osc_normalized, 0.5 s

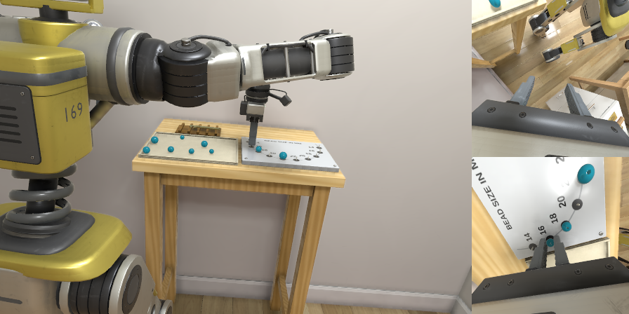R 444 -324 31, 0 -1 -100, -100 -4 0, 15. L 386 161 105, -46 -11 -88, -75 58 32, 60. Base. Camera -505 -369 358, 92 9 -38, 13 -99 9

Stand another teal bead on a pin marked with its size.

[0.002, 0.002, -0.050, 0.000, 0.000, 0.000, 0.46, 0.000, 0.000, 0.000, 0.000, 0.000, 0.000, -0.10, 0.000, 0.000, 0.000]
